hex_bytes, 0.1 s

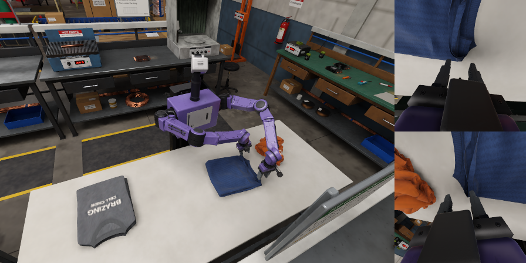R 419 1007 910, 32 94 15, -87 35 -34, 44. L 498 1006 707, 0 100 0, 95 0 33, 44. Base. Camera 1909, 5 67 74, 100 -7 0

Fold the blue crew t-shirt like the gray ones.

8038117FB80080981B88C7EE7EA800801801818881800800810
